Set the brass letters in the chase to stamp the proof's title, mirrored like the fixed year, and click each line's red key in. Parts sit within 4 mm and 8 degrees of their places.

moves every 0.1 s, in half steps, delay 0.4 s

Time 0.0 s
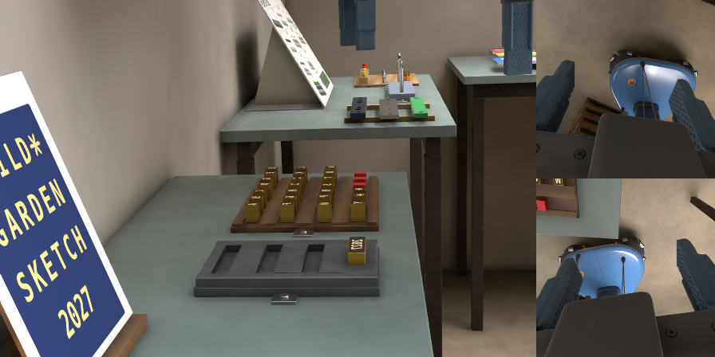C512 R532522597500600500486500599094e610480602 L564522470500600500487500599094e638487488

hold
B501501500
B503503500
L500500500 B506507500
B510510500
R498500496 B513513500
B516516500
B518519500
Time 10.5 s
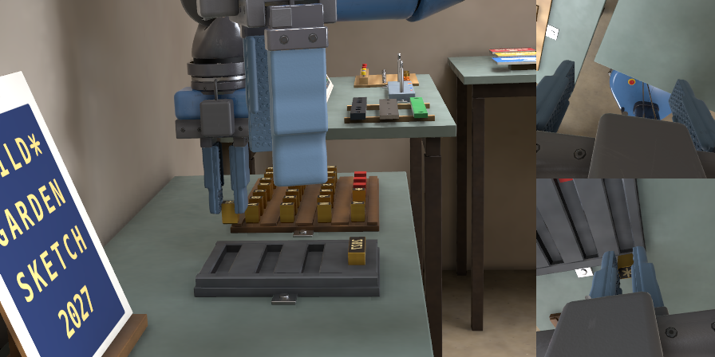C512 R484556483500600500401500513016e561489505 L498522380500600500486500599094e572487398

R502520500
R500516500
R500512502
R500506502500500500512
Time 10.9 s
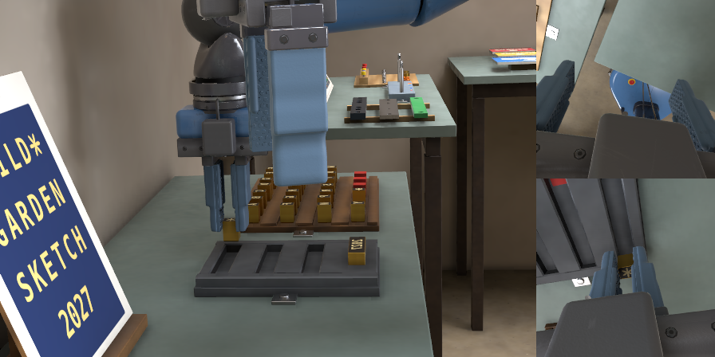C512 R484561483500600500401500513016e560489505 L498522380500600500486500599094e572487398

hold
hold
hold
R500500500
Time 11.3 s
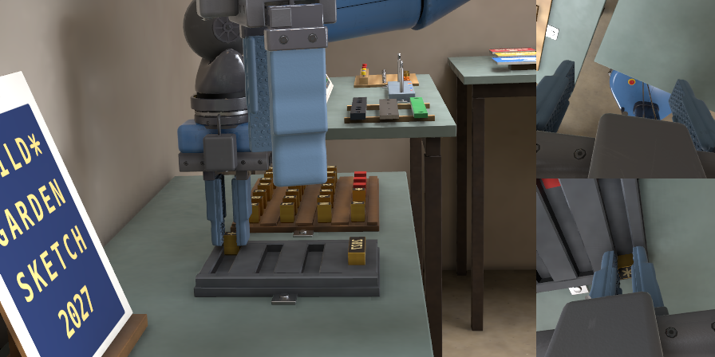C512 R484565483500600500401500513016e560488504 L498522380500600500486500599094e572487398

hold
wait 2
R502482502
R503466508
R513466533
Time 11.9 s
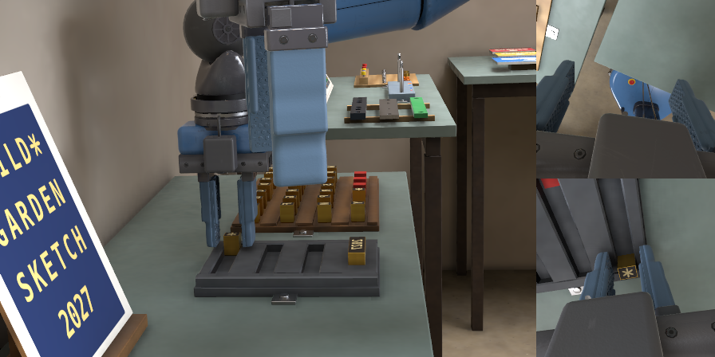C512 R484565483500600500401500513028e560488504 L498522380500600500486500599094e572487398

R525474560
R534484581
R539494591
R540500594
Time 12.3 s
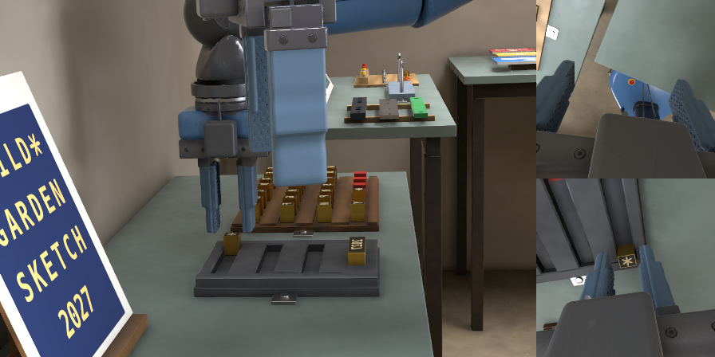C512 R485560485499600500401499513028e561489505 L498522380500600500486500599094e572487398

R539500593
R539500593
R539500593
R538500595
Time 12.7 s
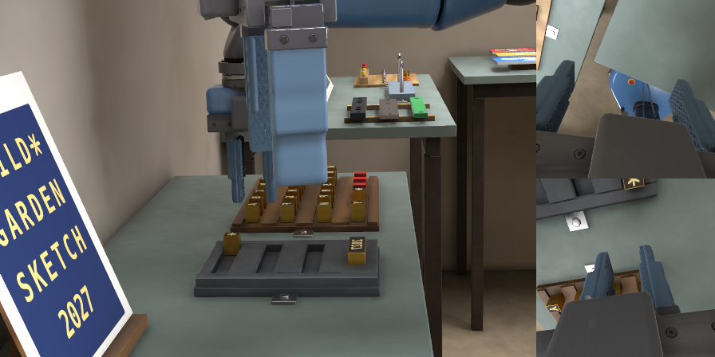C512 R492557504499600499401500513028e571493512 L498522380500600500486500599094e572487398

R540500596
R540500596
R538500595
R539500593
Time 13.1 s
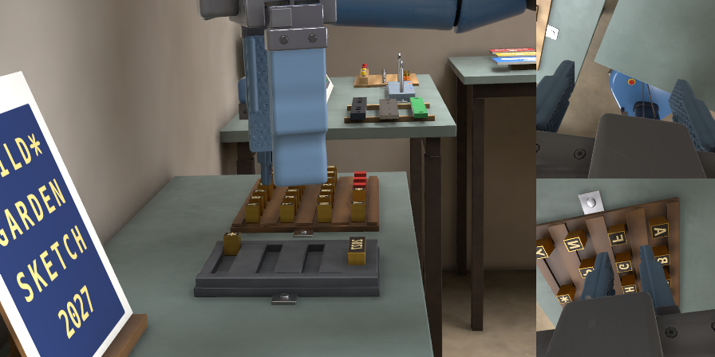C512 R501557525500600499401500513028e580496517 L498522380500600500486500599094e572487398

R539500593
R535502589
R532506581
R525514560
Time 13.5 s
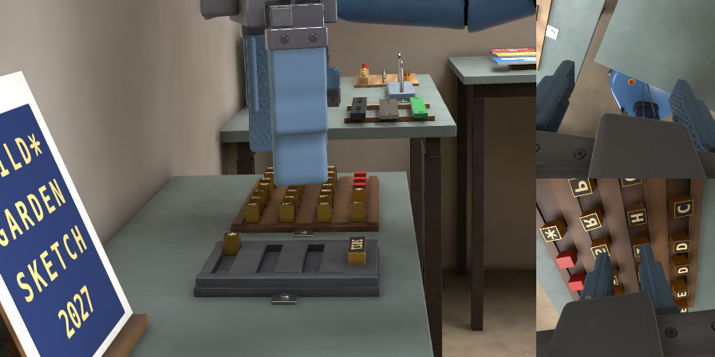C512 R509558546499600499401500513028e585496520 L498522380500600500486500599094e572487398

R517518540
R507512519
R502502504
hold
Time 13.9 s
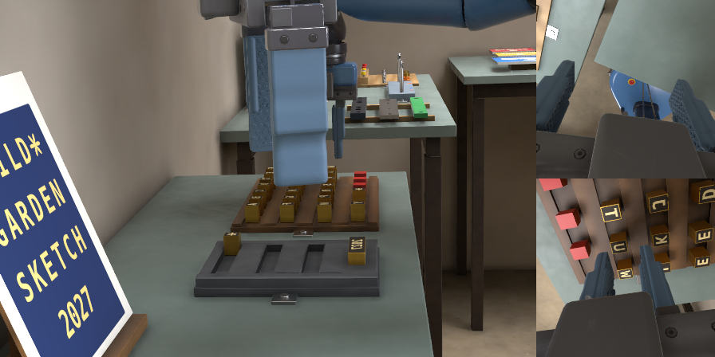C512 R517559565499600499401500513028e585496523 L498522380500600500486500599094e572487398

hold
R500512500
R498522500
R498520500
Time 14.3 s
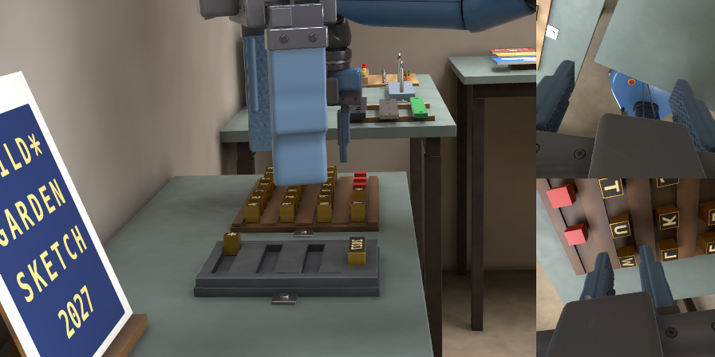C512 R518561568500600500401500513028e585496524 L498522380500600500486500599094e572487398

R500514500500500500472
R500510500
R500504500
hold
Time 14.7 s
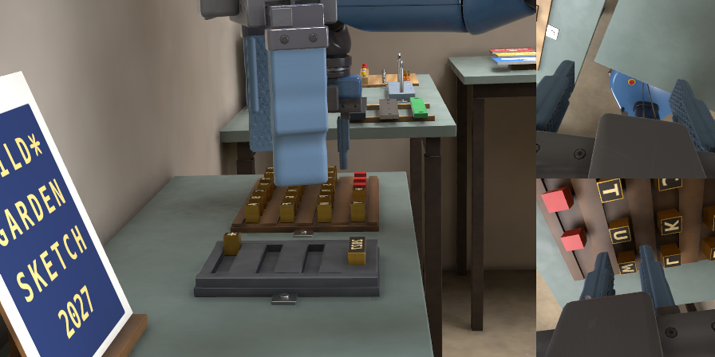C512 R518564568500600500401500513028e584496524 L498522380500600500486500599094e572487398

hold
hold
hold
R500480500
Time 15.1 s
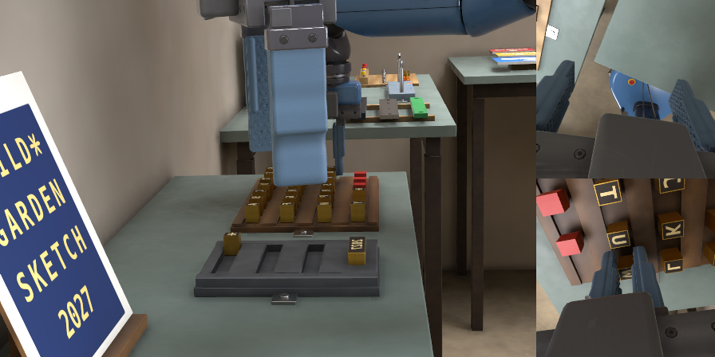C512 R518566568500600500401500513016e584496525 L498522380500600500486500599094e572487398

R498458496
R488450471
R478452444
R468470421
R462490405
R460500398
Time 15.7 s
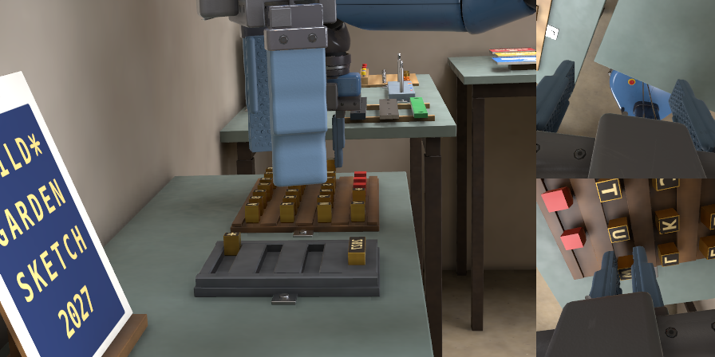C512 R518561568500600500401500513016e584496524 L498522380500600500486500599094e572487398

R460500398
R460500400
R460500400
R460500398
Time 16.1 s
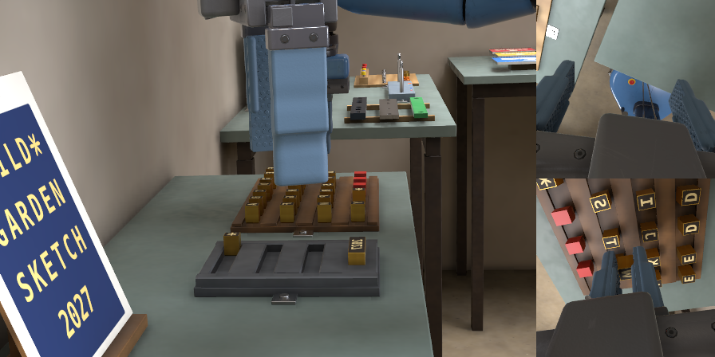C512 R511555551500600500401500513016e585496521 L498522380500600500486500599094e572487398

R460500398
R460500398
R460500398500500500500
R460500400
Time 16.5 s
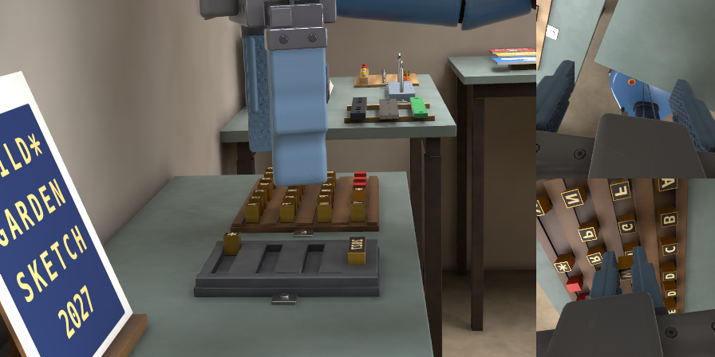C512 R503555529500600500401500513016e582496518 L498522380500600500486500599094e572487398

R460500400
R461500407
R467504415
R475510436
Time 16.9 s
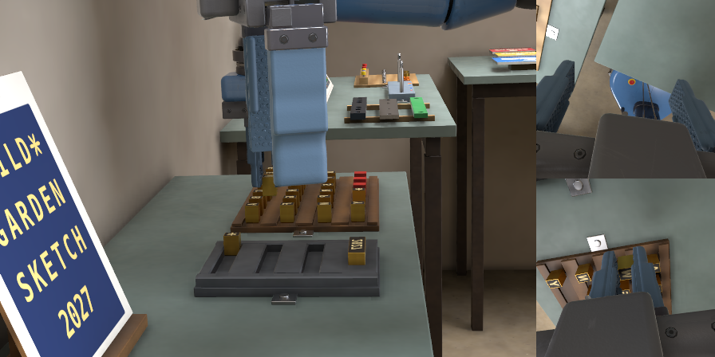C512 R494555506500600501401500513016e574494513 L498522380500600500486500599094e572487398

R483514457
R492510479
hold
hold
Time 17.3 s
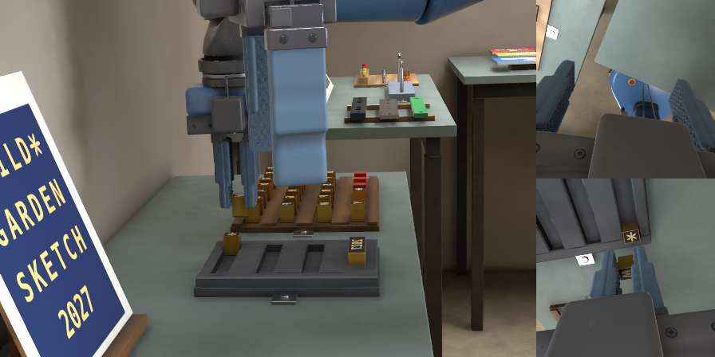C512 R486556485500600501401500513016e563490506 L498522380500600500486500599094e572487398

hold
R500498500
hold
hold
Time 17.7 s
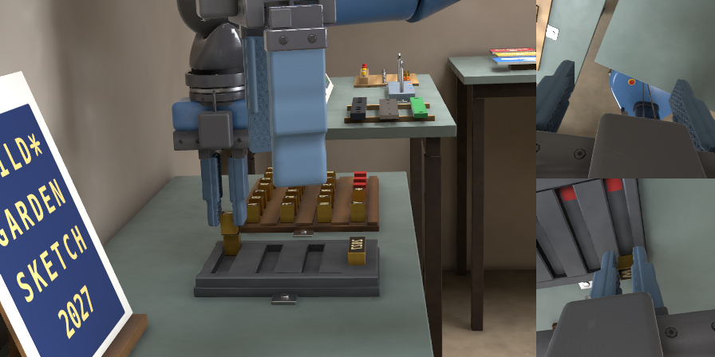C512 R484558479500600500401500513016e559488503 L498522380500600500486500599094e572487398

hold
R500514502
R500528502
R502528502
R500520502498500502500
R500514502
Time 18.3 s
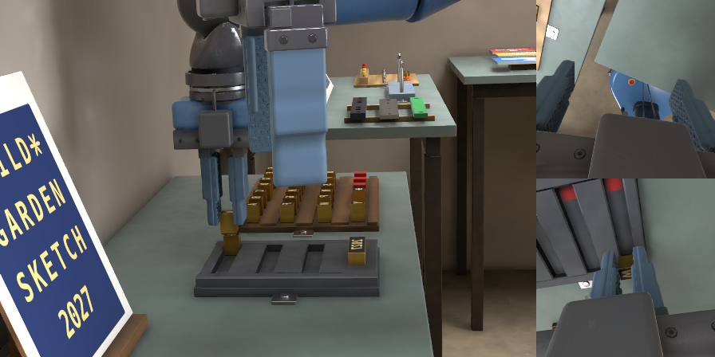C512 R484558479500600500401500513016e559488503 L498522380500600500486500599094e572487398

R502510502500500500512
R502506500
hold
hold
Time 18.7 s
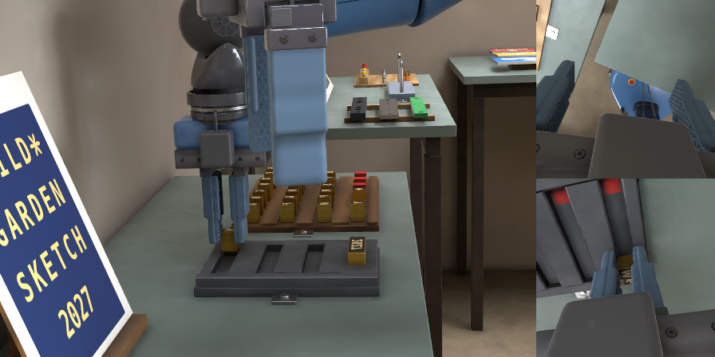C512 R484563480500600500401500513016e559488503 L498522380500600500486500599094e572487398

hold
hold
hold
hold
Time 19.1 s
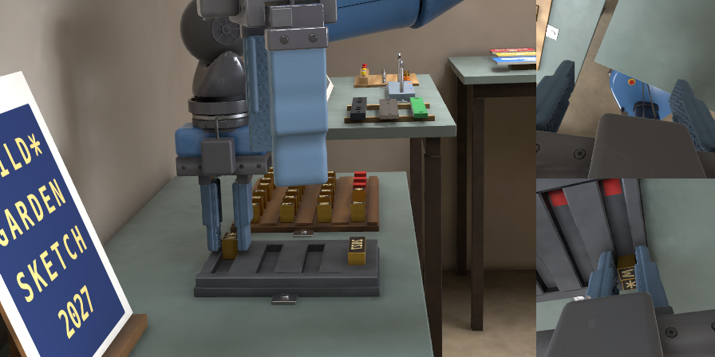C512 R484565480500600500401500513028e558487503 L498522380500600500486500599094e572487398

R500482504
R503464510
R511464533
R521472560
R528484581
R531494591
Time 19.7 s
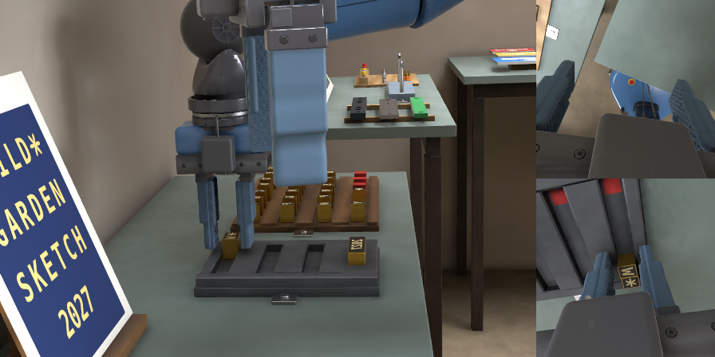C512 R484563480500600500401500513028e559488503 L498522380500600500486500599094e572487398

R530500595
R530502595
R531500593
R531500593
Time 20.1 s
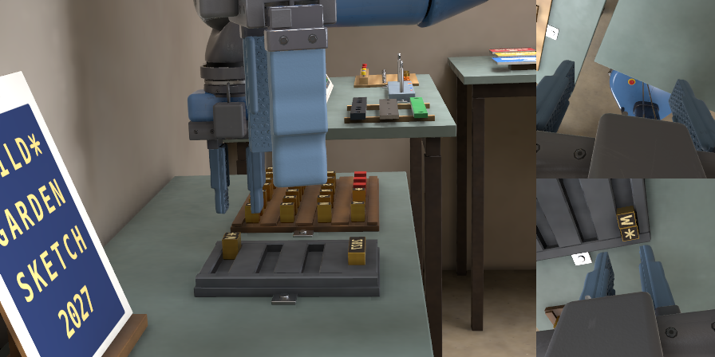C512 R488557492500600499401500513028e566491509 L498522380500600500486500599094e572487398

R531500593
R531500593
R529502589
R526508578
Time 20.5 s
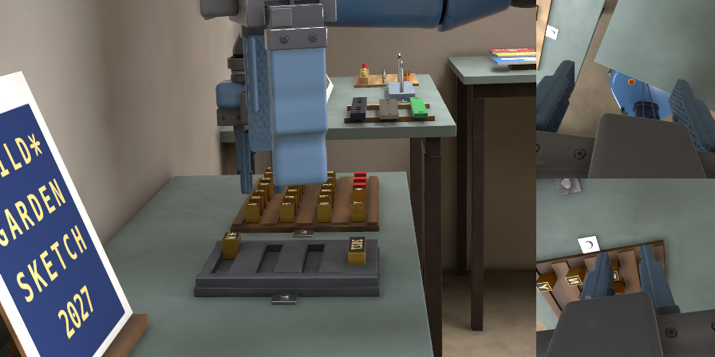C512 R494557513500600499401500513028e574494515 L498522380500600500486500599094e572487398

R519512560
R513516539
R507512519
hold
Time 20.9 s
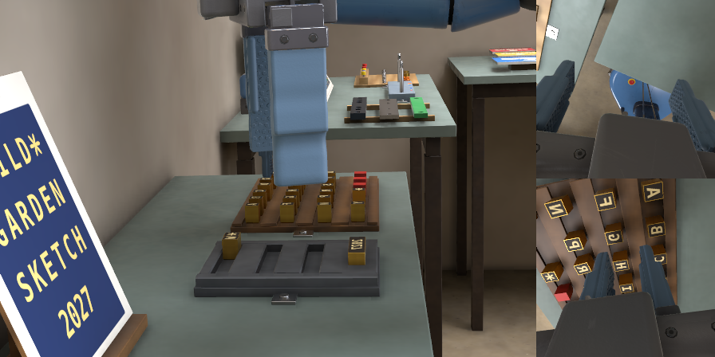C512 R501557534500600499401500513028e579495519 L498522380500600500486500599094e572487398

R500500500502500500500
hold
hold
R500512500
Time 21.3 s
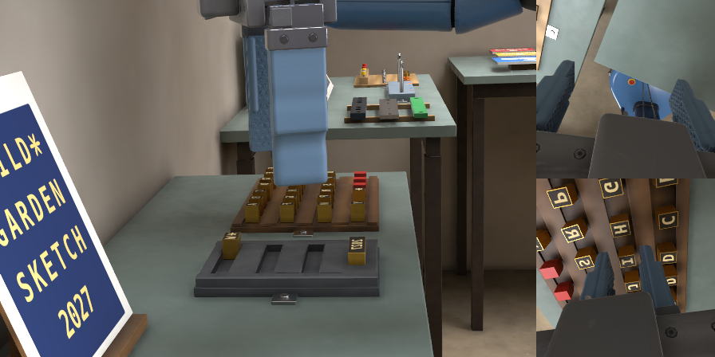C512 R504560543500600499401500513028e580496521 L498522380500600500486500599094e572487398

R500522498
R500522498
R498514500500500500472
R500508500
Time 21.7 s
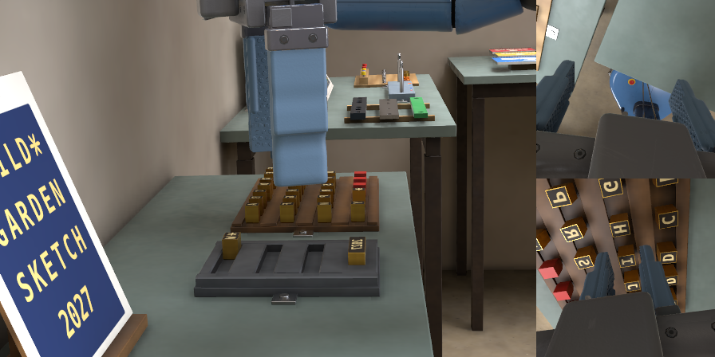C512 R504561543500600500401500513028e580496520 L498522380500600500486500599094e572487398

R500504500
hold
R500500500
hold
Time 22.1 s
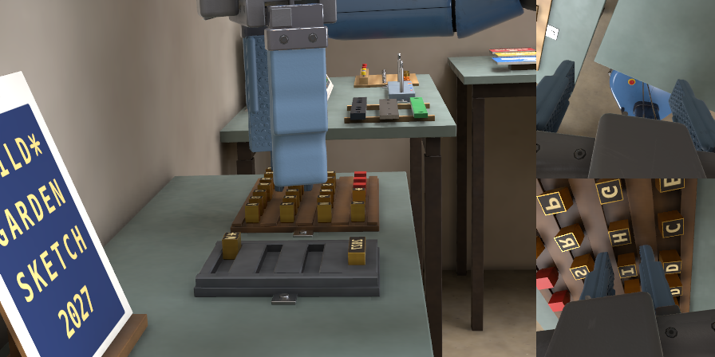C512 R504565543500600500401500513028e580495521 L498522380500600500486500599094e572487398

hold
hold
hold
R500478500
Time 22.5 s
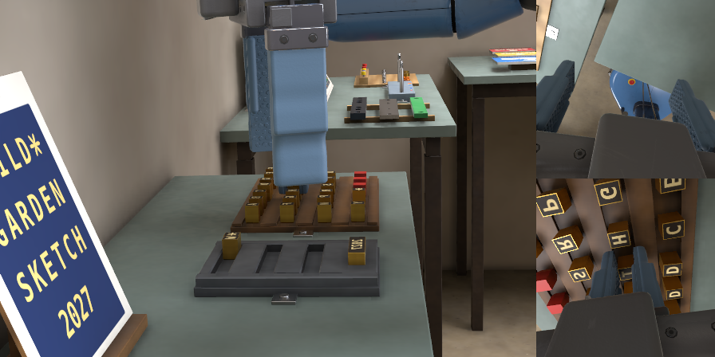C512 R504566543500600500401500513016e580495521 L498522380500600500486500599094e572487398

R498458496
R492450471
R483454442
R474472420
R470490405
R468498397
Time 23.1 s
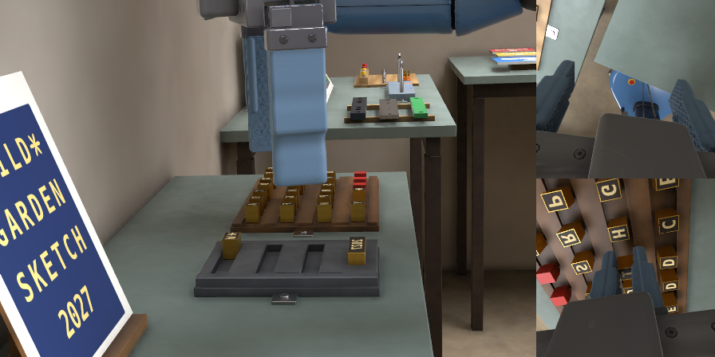C512 R503561543500600500401500513016e580496520 L498522380500600500486500599094e572487398

R468500397
R468500399
R470500399
R468498397
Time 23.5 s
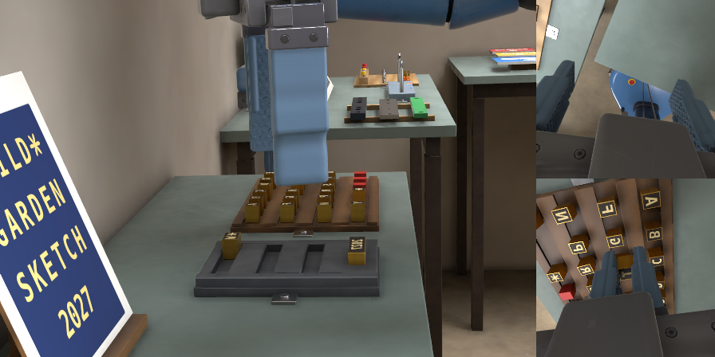C512 R498555526500600501401500513016e578495517 L498522380500600500486500599094e572487398

R468498399
R472502405
R475506414
R479510434
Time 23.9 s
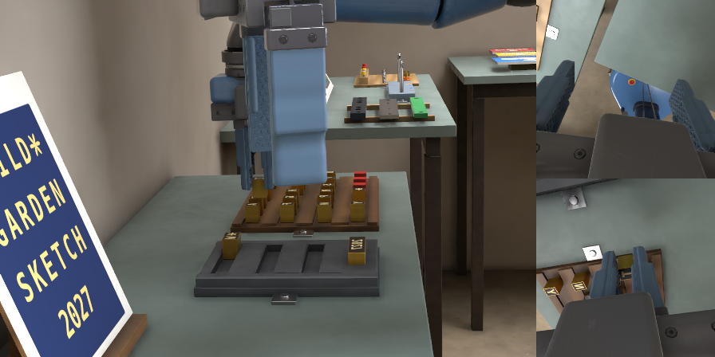C512 R491555503500600501401500513016e571493512 L498522380500600500486500599094e572487398

R485514457
R494510479
hold
hold
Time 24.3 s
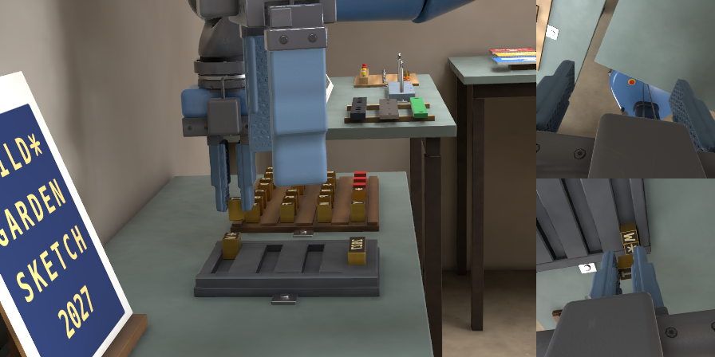C512 R485556482500600501401500513016e561489504 L498522380500600500486500599094e572487398

hold
hold
hold
R500516500
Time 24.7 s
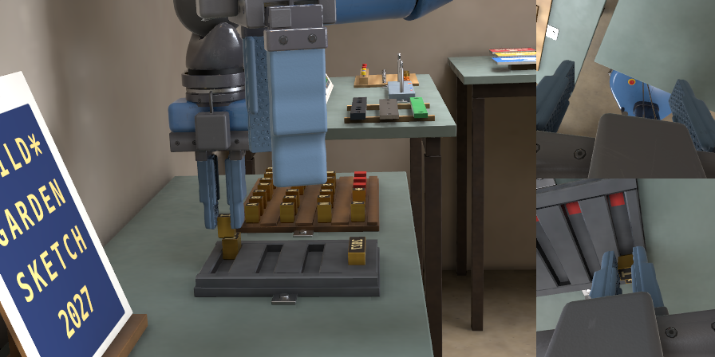C512 R483558476500600500401500513016e558487501 L498522380500600500486500599094e572487398

R502530500
R502528502
R500520502
R500514502
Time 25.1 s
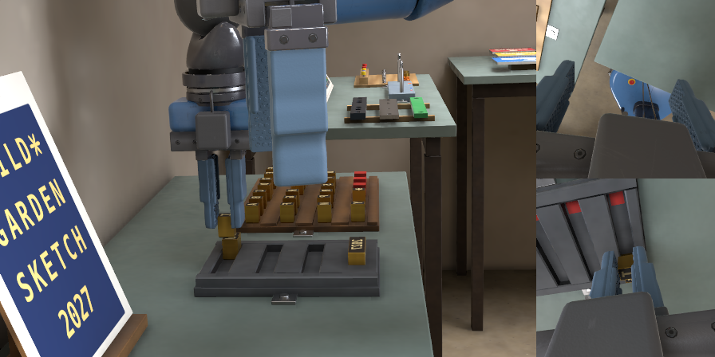C512 R483558476500600500401500513016e558487502 L498522380500600500486500599094e572487398

R500510502498500502512
hold
R502500500500500500500
hold
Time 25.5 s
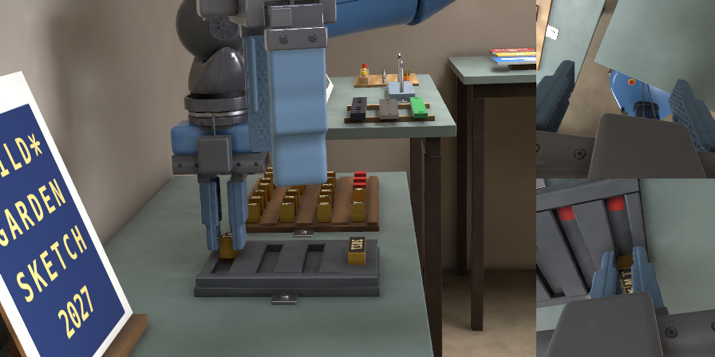C512 R483564476500600500401500513016e557487501 L498522380500600500486500599094e572487398

hold
hold
R502482502
R503464510
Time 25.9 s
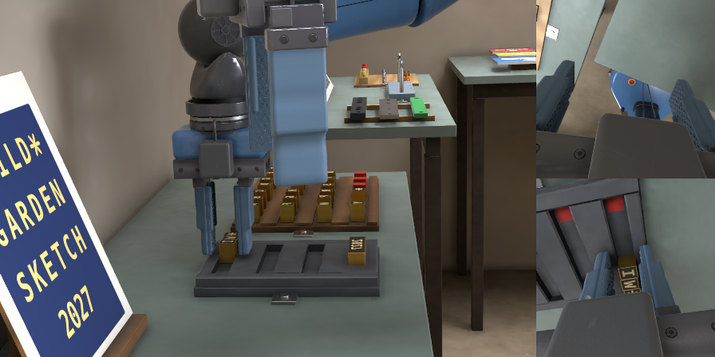C512 R484565476500600499401500513028e557487501 L498522380500600500486500599094e572487398

R511464539
R519474568
R525486590
R528494603
R528500605
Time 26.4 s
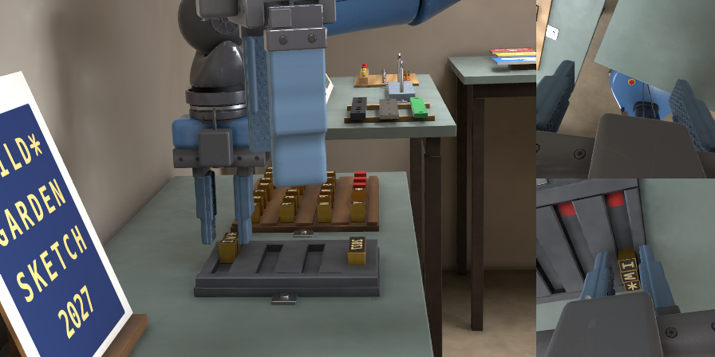C512 R484561477499600499401500513028e559488502 L498522380500600500486500599094e572487398

R528500603
R526500602
R526500604
R528500603
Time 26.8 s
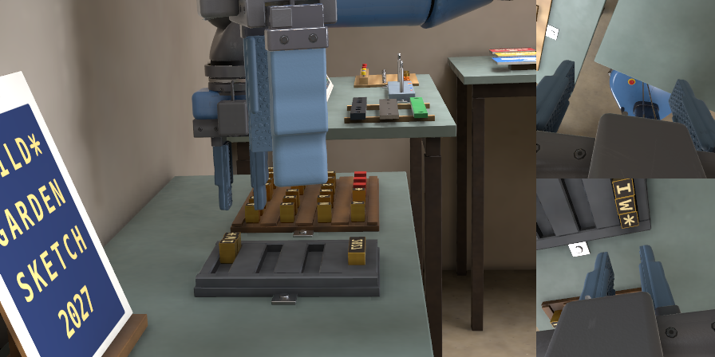C512 R488557496499600499401500513028e567492510 L498522380500600500486500599094e572487398

R528500603
R528500605
R528500605
R528498603
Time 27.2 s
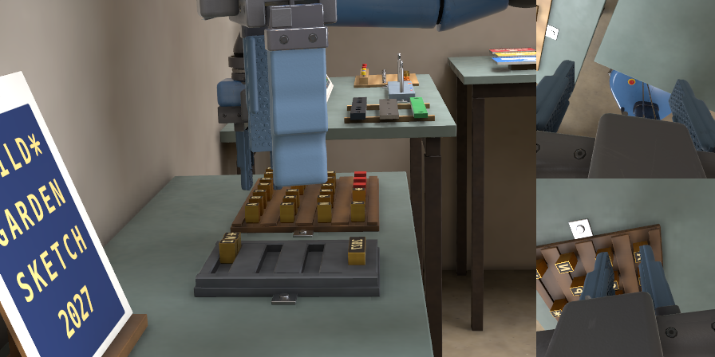C512 R494557519500600499401500513028e574494516 L498522380500600500486500599094e572487398

R526500602
R524502598502500498500
R523506588
R517512566
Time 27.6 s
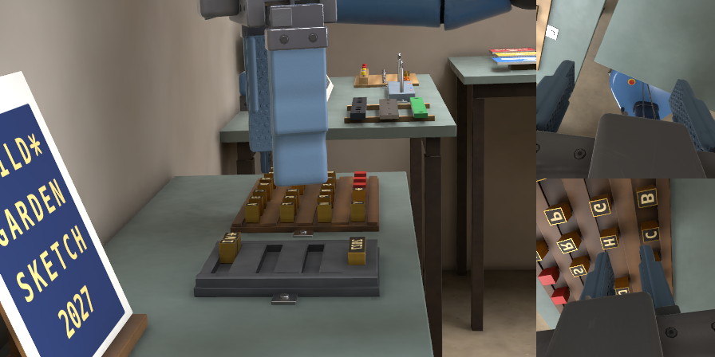C512 R500557542500600499401500513028e577495521 L498522380500600500486500599094e572487398

R511516543502500500500
R506512521
hold
R500498500
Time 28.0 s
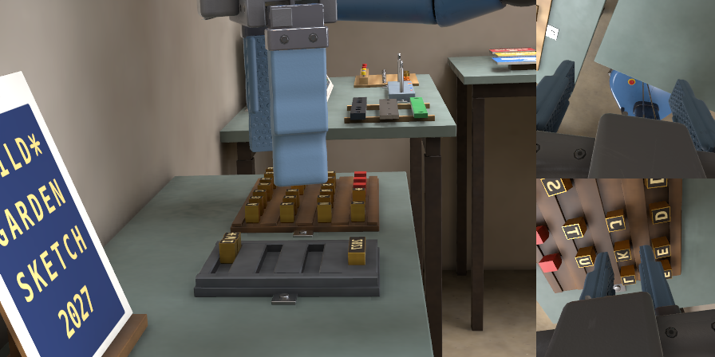C512 R506558564500600499401500512028e576494527 L498522380500600500486500599094e572487398

hold
R500502500
R500512500
R500522500
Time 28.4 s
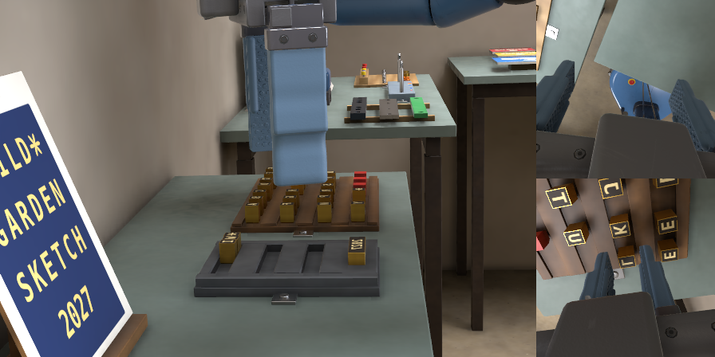C512 R507561570500600500401500512028e575494529 L498522380500600500486500599094e572487398

R500522500
R500514500500500500472
R500508500
R500504500
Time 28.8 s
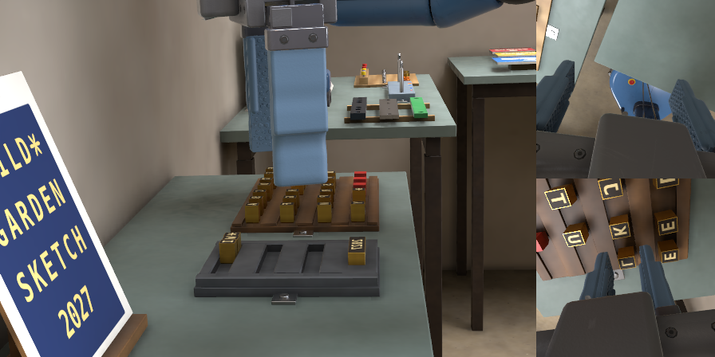C512 R507562570500600500401500512028e575493529 L498522380500600500486500599094e572487398

hold
hold
hold
hold
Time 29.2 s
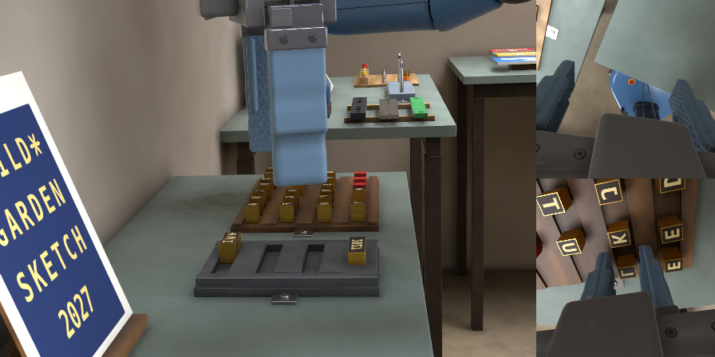C512 R507565570500600500401500512020e574493529 L498522380500600500486500599094e572487398

R500480500
R498460496
R492450475
R488452449
R482470422
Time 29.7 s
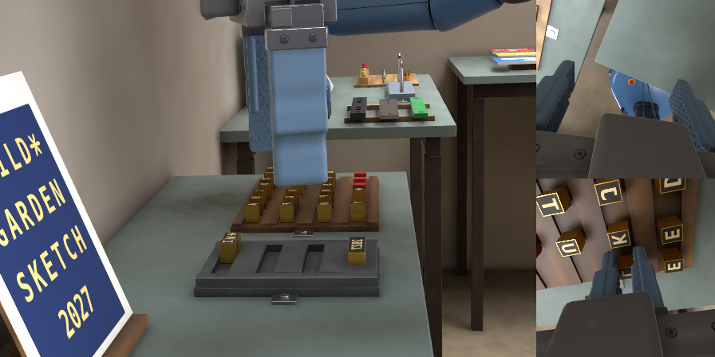C512 R507565570500600500401500512016e574493529 L498522380500600500486500599094e572487398

R478490406
R474498402
R474500402
R474500404
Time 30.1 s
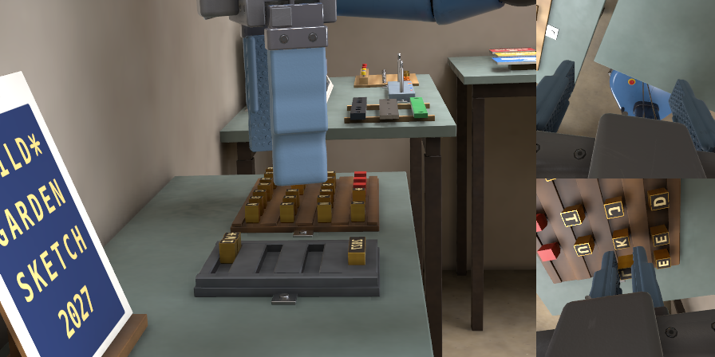C512 R505555562500600500401500513016e576494527 L498522380500600500486500599094e572487398

R476500404
R476500402
R474500402
R474498402
